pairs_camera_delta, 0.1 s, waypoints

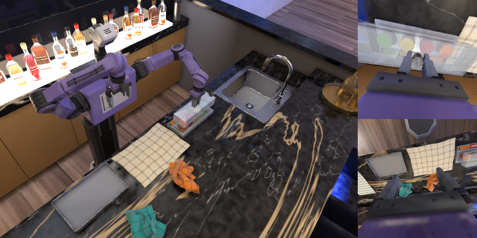R -275 -90 1180, -8 68 73, 66 -51 55, 94. L 107 -97 1603, -8 67 74, -67 51 -54, 29. Base. Camera 1261, 8 -68 -73

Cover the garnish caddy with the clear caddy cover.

R: position x=-1 y=+0 z=+0 rotation rx=+0.0 ry=+0.0 rz=+0.0 | L: position x=-2 y=+3 z=+5 grip=-29 | base forward=+0 left=+0 turn_left=+0.0
